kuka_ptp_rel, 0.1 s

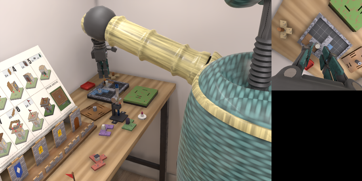R joints 109 -3 -57 72 56 -69 99, 825 -593 920, -6 -2 -100, -42 91 0, 31. Torso joints 617. Base. Camera 43 556 1574, 40 -78 -49, -90 -44 -3

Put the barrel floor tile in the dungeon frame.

PTP_REL {A1 -0.06, A2 1.51, A3 0.67, A4 -1.96, A5 -1.91, A6 0.42, A7 -7.05}
